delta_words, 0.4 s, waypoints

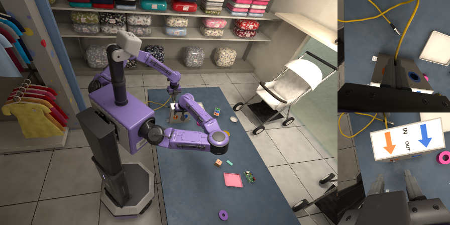R 160 867 819, -7 92 39, 98 0 18, 46. L 132 888 976, 10 100 0, 96 -9 27, 4. Base. Camera 1050, 8 73 68, 99 -10 0

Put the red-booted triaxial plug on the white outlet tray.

R left 1 down 87 near 10 tipaway 1 L right 6 down 16 near 21 tipaway 4 cw 5 tipleft 5 close 4 B500500501
